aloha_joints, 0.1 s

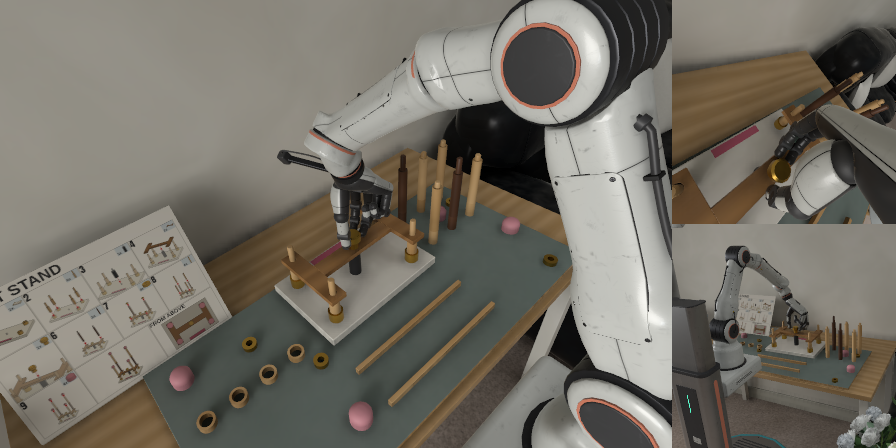R joints 3 22 105 -44 55 68, 623 -82 161, -11 21 -97, 39 -89 -24, 44, tips 21 34 177, 34 99 178, 9 99 178, -14 57 93, -31 56 84. Torso joints 495. Base. Camera 84 351 781, 62 -45 -65, -65 -76 -9
[0.051, 0.377, 1.834, -0.767, 0.955, 1.179, 0.32, 0.021, 0.034, 0.177, 0.034, 0.099, 0.178, 0.009, 0.099, 0.178, -0.014, 0.057, 0.093, -0.031, 0.056, 0.084, 0.495, 0.000, 0.000, 0.000]

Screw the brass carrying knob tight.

[0.091, 0.329, 1.904, -0.653, 0.738, 0.854, 0.33, 0.021, 0.033, 0.177, 0.034, 0.099, 0.178, 0.009, 0.099, 0.178, -0.014, 0.057, 0.093, -0.030, 0.056, 0.084, 0.495, 0.000, 0.000, 0.000]
